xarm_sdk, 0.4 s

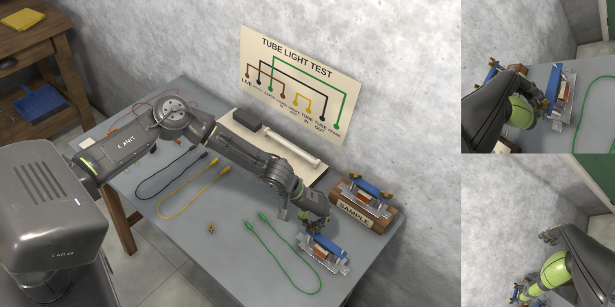R 431 -391 375, 75 66 -7, 60 -72 -35, 96, tips 15 -12 123, 21 106 124, 4 106 125, -13 107 122, -28 104 102. L 618 49 89, 3 -5 -100, -83 56 -5, 4, tips 15 -36 124, 24 -57 126, 6 -53 124, -10 -42 56, -22 -42 51. Base. Camera 137 -351 1048, 32 58 -75, 88 -48 1
right.set_servo_cartesian([430.7, -391.0, 375.1, -101.5, -69.0, -38.1])
right.set_gripper_position(850)
right.move_thumb(15.0, -12.0, 123.1)
right.move_index(21.1, 105.7, 124.2)
right.move_middle(4.0, 106.3, 125.3)
right.move_ring(-12.5, 106.7, 121.6)
right.move_little(-28.1, 104.4, 102.2)
left.set_servo_cartesian([618.2, 49.2, 88.9, -177.2, -1.4, -124.1])
left.set_gripper_position(34)
left.move_thumb(14.8, -35.9, 124.0)
left.move_index(24.1, -57.0, 126.1)
left.move_middle(5.6, -52.6, 124.2)
left.move_ring(-10.3, -42.0, 56.1)
left.move_little(-22.0, -42.2, 50.9)
base.move(0.0, 0.0, 0.0)

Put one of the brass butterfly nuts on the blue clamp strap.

right.set_servo_cartesian([430.5, -390.8, 375.2, -101.6, -69.1, -38.1])
left.set_servo_cartesian([617.8, 49.7, 84.8, -177.2, -1.4, -124.1])
left.set_gripper_position(143)
left.move_thumb(14.6, -27.8, 124.3)
left.move_index(24.9, -65.7, 126.5)
left.move_middle(5.6, -61.7, 124.7)
left.move_ring(-10.4, -41.6, 57.0)
left.move_little(-21.6, -42.2, 50.8)
